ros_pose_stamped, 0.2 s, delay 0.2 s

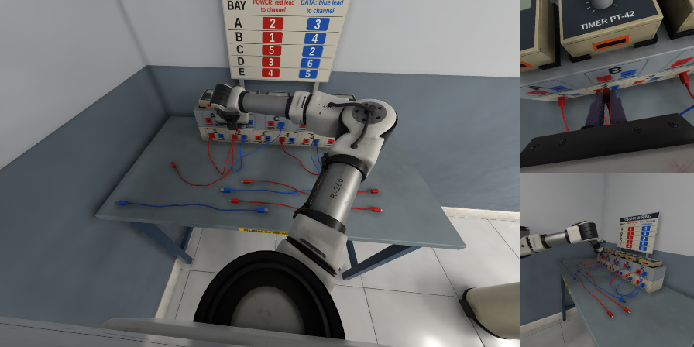R 848 152 125, 60 0 -80, 1 -100 0, 12. Base. Head 5 50. Camera 247 7 545, 64 6 -76, 9 -100 0
pose: {position: {x: 0.8484, y: 0.1524, z: 0.1252}, orientation: {x: -0.948, y: -0.006, z: -0.319, w: 0.000}}
gripper: {position: 0.0120}
base: {forward: 0.0000, left: 0.0000, turn_left: 0.000}
head: {pan: 0.088, tilt: 0.871}

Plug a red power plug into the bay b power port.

pose: {position: {x: 0.8635, y: 0.1525, z: 0.1248}, orientation: {x: -0.948, y: -0.006, z: -0.318, w: 0.000}}
gripper: {position: 0.0000}
base: {forward: -0.0001, left: 0.0000, turn_left: 0.000}
